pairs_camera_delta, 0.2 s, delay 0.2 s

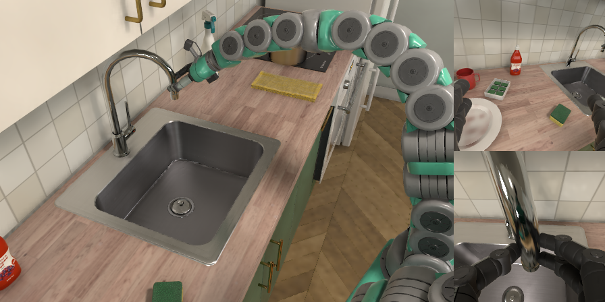R -150 -190 1145, -76 31 58, 31 -61 73, 16, tips 0 -17 145, 12 15 145, -12 16 145. L -120 287 439, -60 -25 76, 76 -49 43, 126, tips 0 75 145, 12 -74 147, -12 -74 147. Camera 1754, 0 -76 -64

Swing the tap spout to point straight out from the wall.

R: position x=-12 y=+48 z=-57 rotation rx=-0.1 ry=+9.8 rz=+6.9 grip=-15 thumb thumb_x=+0 thumb_y=+20 thumb_z=-9 index index_x=+0 index_y=-15 index_z=-6 middle middle_x=+0 middle_y=-14 middle_z=-4 | L: position x=+0 y=+0 z=+0
